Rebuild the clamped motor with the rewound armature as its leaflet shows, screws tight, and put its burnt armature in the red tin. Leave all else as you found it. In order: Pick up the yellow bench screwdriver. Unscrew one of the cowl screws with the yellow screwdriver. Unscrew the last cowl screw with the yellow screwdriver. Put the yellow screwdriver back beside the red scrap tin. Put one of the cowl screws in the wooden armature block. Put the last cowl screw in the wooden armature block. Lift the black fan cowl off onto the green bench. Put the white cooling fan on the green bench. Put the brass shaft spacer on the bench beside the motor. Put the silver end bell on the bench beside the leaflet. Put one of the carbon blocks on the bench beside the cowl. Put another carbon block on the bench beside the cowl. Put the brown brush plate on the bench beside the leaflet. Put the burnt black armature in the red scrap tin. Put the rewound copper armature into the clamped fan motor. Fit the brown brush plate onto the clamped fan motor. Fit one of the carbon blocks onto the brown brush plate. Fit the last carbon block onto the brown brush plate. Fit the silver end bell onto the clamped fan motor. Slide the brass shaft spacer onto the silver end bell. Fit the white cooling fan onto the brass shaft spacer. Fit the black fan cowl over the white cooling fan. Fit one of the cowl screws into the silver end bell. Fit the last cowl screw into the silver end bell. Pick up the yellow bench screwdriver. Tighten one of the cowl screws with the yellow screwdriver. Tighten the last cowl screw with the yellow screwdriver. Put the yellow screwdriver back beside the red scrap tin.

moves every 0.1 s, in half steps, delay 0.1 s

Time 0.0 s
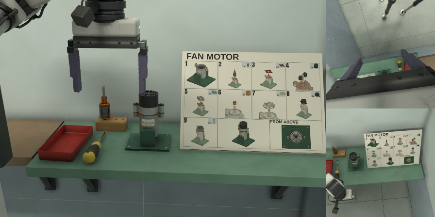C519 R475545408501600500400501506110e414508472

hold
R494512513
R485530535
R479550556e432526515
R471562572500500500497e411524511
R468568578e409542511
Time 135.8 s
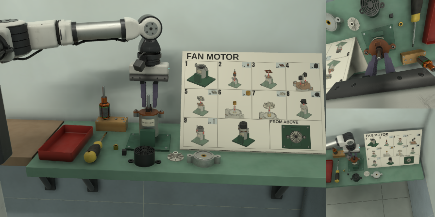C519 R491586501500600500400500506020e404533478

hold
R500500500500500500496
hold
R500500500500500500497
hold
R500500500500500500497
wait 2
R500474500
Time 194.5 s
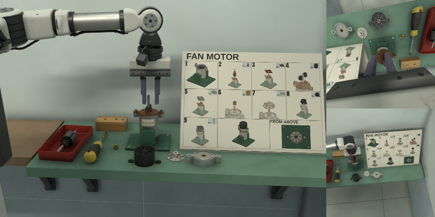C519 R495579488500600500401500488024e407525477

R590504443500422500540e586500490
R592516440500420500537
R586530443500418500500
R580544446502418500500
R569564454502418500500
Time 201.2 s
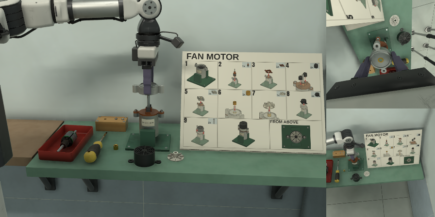C519 R491572496500600500493500400057e403519476

R500532500e497524505
R500538500
R500538500
R500538500
R500538500
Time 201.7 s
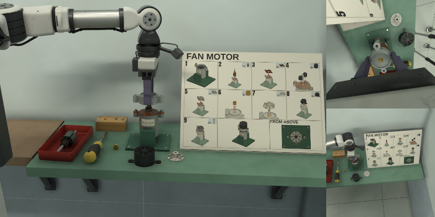C519 R491581496500600500493500400057e402524477

R500534500
R500528500
R500516500
hold
hold
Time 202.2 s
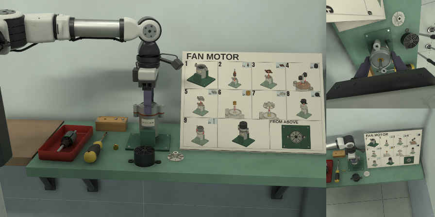C519 R491587496500600500493500400057e402527477

R500504500500500500517
hold
hold
hold
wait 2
R498484500
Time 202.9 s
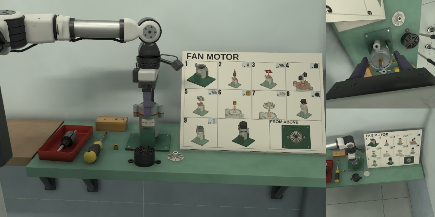C519 R491587496500600500493500400074e402527477

R498456500
R485436494
R463432484
R437458474500500500496
R416496467
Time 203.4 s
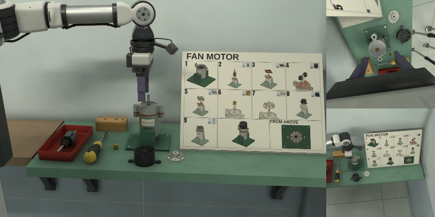C519 R483574493500600501493501400074e394520476

R418540467498498500500
R435574472
R454596479498500500496
R471606486
R485598492500500500496
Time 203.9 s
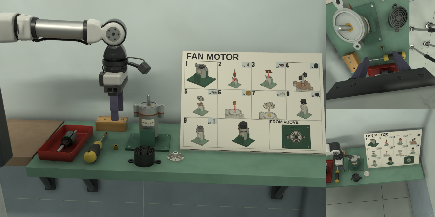C519 R468591487500600500494500400066e379526474

R493578497
R498550500500500500496
R500522500
R500504500500500500496
hold
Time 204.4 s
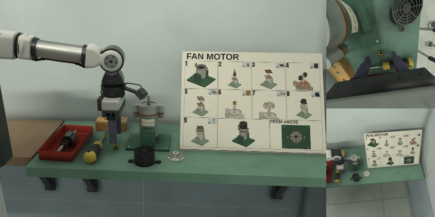C519 R466605487500600500494500400054e377534474

R500498500500500500496
hold
R500500500500500500496
hold
R500500500500500500496
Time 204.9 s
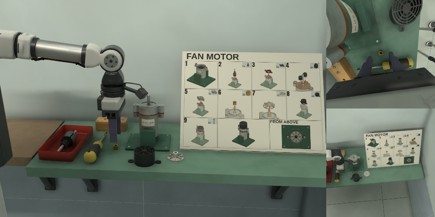C519 R466605487500600500494500400046e377534474

hold
R500500500500500500496
hold
R500500500500500500496
hold
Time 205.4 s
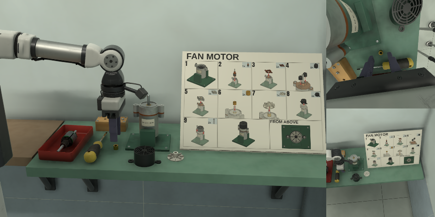C519 R466605487500600500494500400034e377534474

R500512500500500500496
R500530498
R500538498500500500496
R500536500
R500524500500500500496
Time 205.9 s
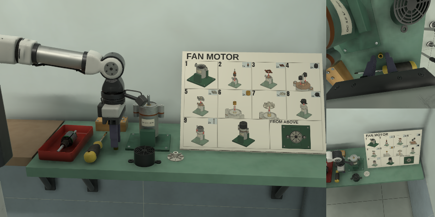C519 R466612487500600500494500400026e378537475

R500510500
R500502500
R500500500500500500496
hold
R500500500500500500496
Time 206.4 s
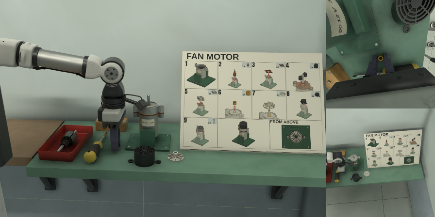C519 R466613487500600500494500400018e378538475

hold
R500500500500500500496
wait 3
R500472500500500500497
R500444500500500500497e498476498
R504418501500500500497e500464498
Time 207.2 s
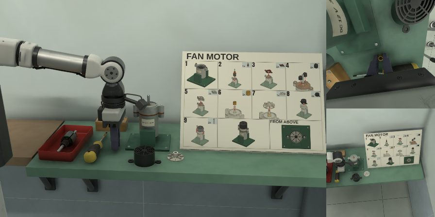C519 R466609487500600500494500400013e378535475

R507404503500500500497e502458498
R511398506500500500497
R518400509500500500497
R529404514500500500497
R541410517500500500497
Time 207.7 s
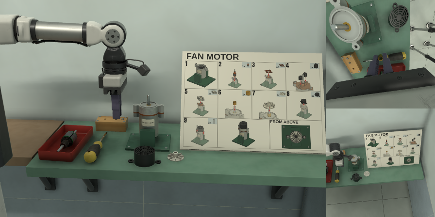C519 R470584488500600500494500400013e381523474

R558424523500500500497
R572442529500500500497
R576474532500500502506
R570500529
R543518517
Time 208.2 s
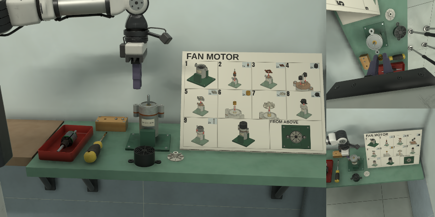C519 R487569495499600500494499400013e401518475

R515522508
R502516502
hold
R500502500
hold
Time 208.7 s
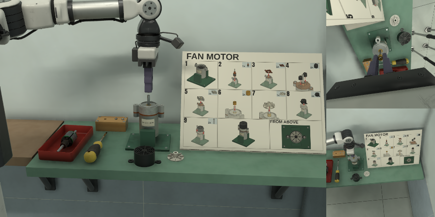C519 R491572496500600500494500400013e403519476

hold
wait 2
R500514500
R500528500
R500536500
R498536500
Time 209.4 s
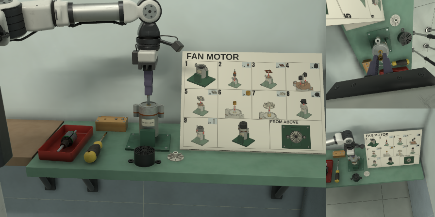C519 R491576496500600500494500400013e402522476

R500532500
R500524500
R500514500
hold
hold
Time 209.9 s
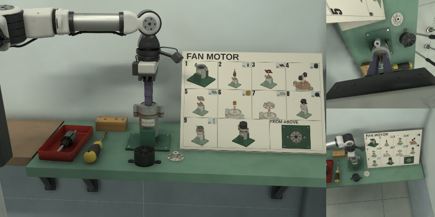C519 R491582496500600500494500400013e402524477

R500502500500500500510
R500502500500500500508
hold
hold
R500486500
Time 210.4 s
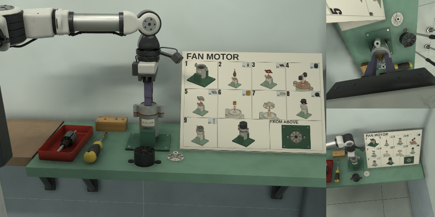C519 R491582496500600500494500400021e402524477

R500460500
R504432497
R509414490
R520418476
R541440453
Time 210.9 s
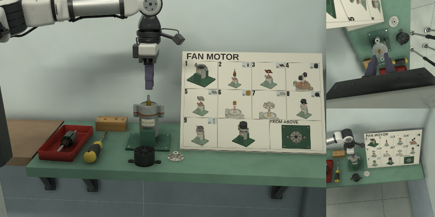C519 R492565494500600500494500400021e404516475

R556476436
R559514429
R554548436
R542576450
R531594465
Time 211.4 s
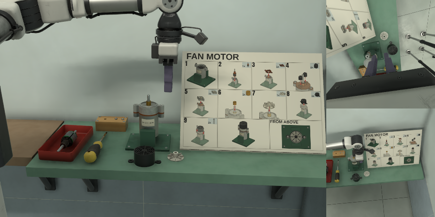C519 R506571477499600500494500400021e416517474

R520602474
R514604484
R509604490
R503592495
R501572496
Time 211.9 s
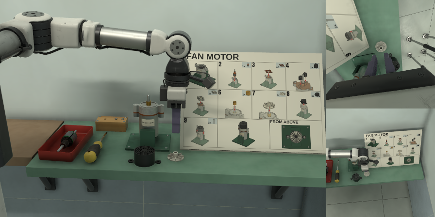C519 R510598473499600500494500400021e420530476

R502544498
R500520500
hold
hold
hold
hold
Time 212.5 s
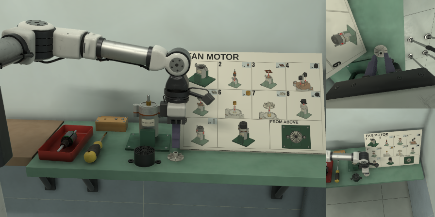C519 R510604473500600500494500400021e420533476

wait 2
R500516500
R500534498
R500538498
R500530500
R500516500
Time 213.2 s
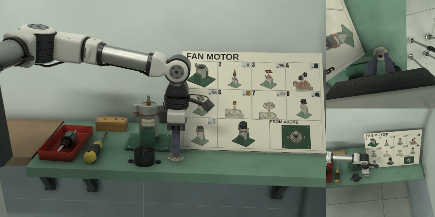C519 R510611473500600500494500400021e421537476

hold
hold
R500500500500500500496
hold
hold
hold
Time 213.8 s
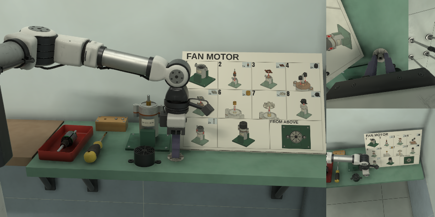C519 R510612473500600500494500400017e421537476

R500500500500500500496
hold
R500500500500500500496
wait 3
R500472502
R500440502
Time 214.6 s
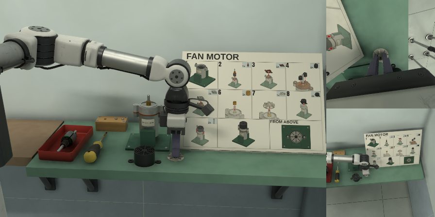C519 R510611473500600500494500400013e421536476

R499414504
R493402507
R490394512
R483396519e479456497
R475402531
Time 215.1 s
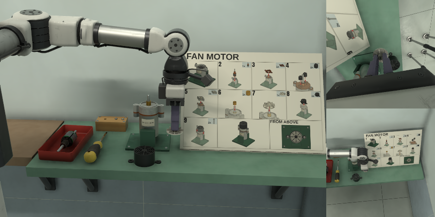C519 R509586475500600500494500400013e417523475

R466410542
R455428556
R444450566
R441478571
R446500564
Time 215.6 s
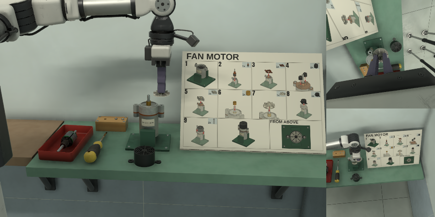C519 R497567489500600500494500400013e406516475

R466518540500500500500
R486524516
R496516503
hold
R500500500
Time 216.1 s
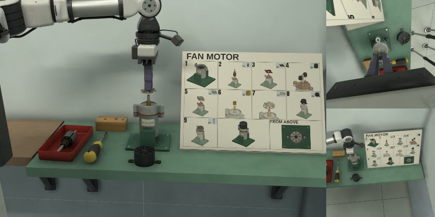C519 R490571496500600500494500400013e402518476

hold
hold
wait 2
R500516500
R500532500
R500536500
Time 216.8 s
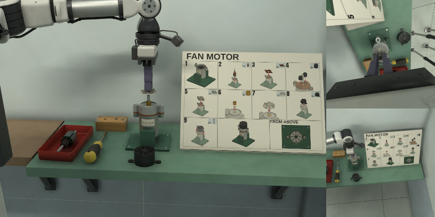C519 R491573496500600500494500400013e402520476

R500528500
R500516500
hold
hold
R500504500500500500510
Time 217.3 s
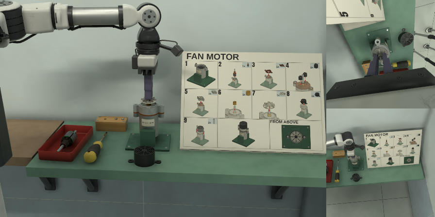C519 R491578496500600500494500400013e402522476

R500504500500500500509
hold
hold
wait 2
R500498500
R500476500
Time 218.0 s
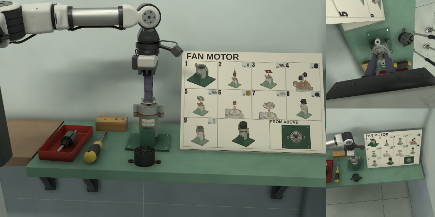C519 R491578496500600500494500400022e402522476

R499456496500500500524
R499456470
R496472438500500500540
R494498414500500500540
R494522404498500500533
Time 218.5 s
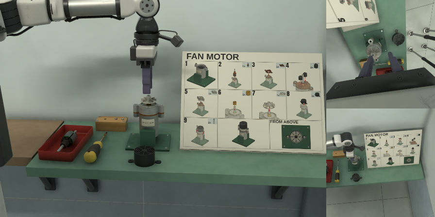C519 R490570485501600500494501400057e399517475

R494552412
R496576426
R495592448
R496598466
R499584482500500500500
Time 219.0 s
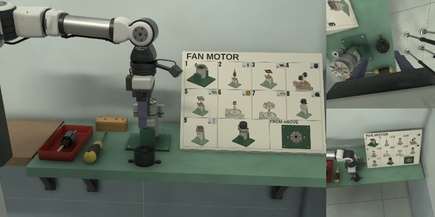C519 R488591467500600500494500400075e398524477

R501562494
R500534498e498522502
Re500516502
hold
hold
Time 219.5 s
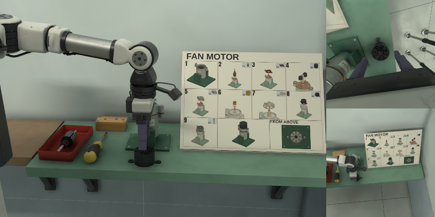C519 R489599466500600500494500400075e399529477

hold
hold
hold
R500516500
R500532500
R500542500
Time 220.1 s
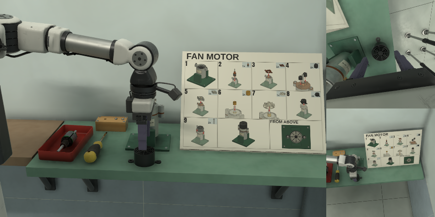C519 R488601467500600500494500400075e399531478

R500542500
R500538500
R500528500
R500514500
R500504500
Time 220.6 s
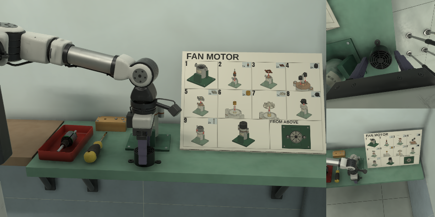C519 R489610467500600500494500400075e400535478

hold
R500500500500500500496
hold
hold
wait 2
R500500500500500500496
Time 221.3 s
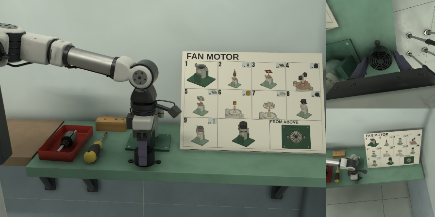C519 R489611467500600500494500400071e400535478

hold
R500500500500500500496
hold
R500500500500500500496
hold
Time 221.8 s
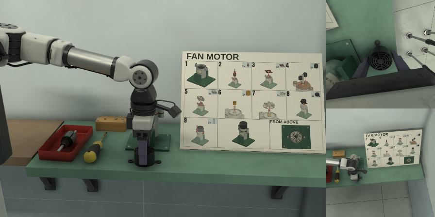C519 R489611467500600500494500400059e400535478

R500500500500500500496
hold
R500500500500500500496
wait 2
R500472502
R500440502
